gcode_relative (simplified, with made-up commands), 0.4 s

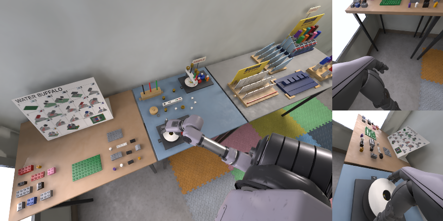R 354 -309 58, 4 -4 -100, 93 38 2, 96, tips 15 -9 124, 26 104 125, 5 103 125, -11 40 63, -27 38 57. L 77 288 52, -41 -34 -84, -86 -17 49, 96, tips 15 12 123, 26 -105 124, 5 -106 125, -16 -106 122, -40 -102 103. Base. Head -53 60. Camera 200 -53 856, 30 -40 -87, -80 -60 0

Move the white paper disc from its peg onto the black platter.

T1 G91 G1 X-0.9 Y-0.4 Z-10.3 A0.4 B-0.1 C0.0 S82.8
